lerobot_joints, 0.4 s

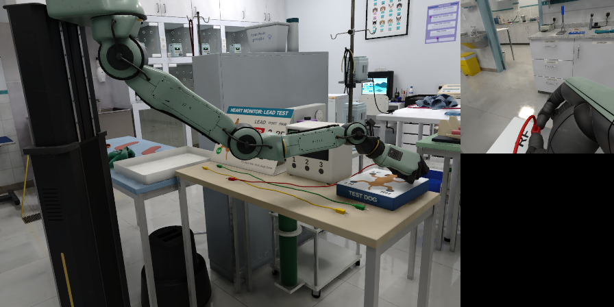R joints -12 45 50 -12 -43 69, 925 184 67, 42 50 -76, 78 -63 1, 1, tips 23 41 129, 25 68 131, 8 54 75, -14 52 67. Torso joints 635. Base. Camera 447 -919 436, -10 97 -24, 99 9 -6
{"j1.pos": -11.8, "j2.pos": 45.4, "j3.pos": 50.2, "j4.pos": -12.1, "j5.pos": -43.3, "j6.pos": 69.4, "grip.pos": 1, "thumb_x.pos": 23.4, "thumb_y.pos": 41.4, "thumb_z.pos": 128.8, "index_x.pos": 25.0, "index_y.pos": 68.1, "index_z.pos": 130.8, "middle_x.pos": 8.3, "middle_y.pos": 54.2, "middle_z.pos": 75.4, "ring_x.pos": -14.2, "ring_y.pos": 52.3, "ring_z.pos": 67.1, "t1.pos": 634.5, "forward.pos": 0.0, "left.pos": 0.0, "turn_left.pos": 0.0}

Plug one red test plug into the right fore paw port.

{"j1.pos": -11.8, "j2.pos": 45.9, "j3.pos": 47.1, "j4.pos": -12.7, "j5.pos": -41.0, "j6.pos": 70.2, "grip.pos": 0, "thumb_x.pos": 26.0, "thumb_y.pos": 60.6, "thumb_z.pos": 118.5, "index_x.pos": 28.5, "index_y.pos": 50.0, "index_z.pos": 118.7, "middle_x.pos": 8.3, "middle_y.pos": 54.2, "middle_z.pos": 75.5, "ring_x.pos": -14.2, "ring_y.pos": 52.3, "ring_z.pos": 67.2, "t1.pos": 634.2, "forward.pos": -0.1, "left.pos": 0.0, "turn_left.pos": 0.0}
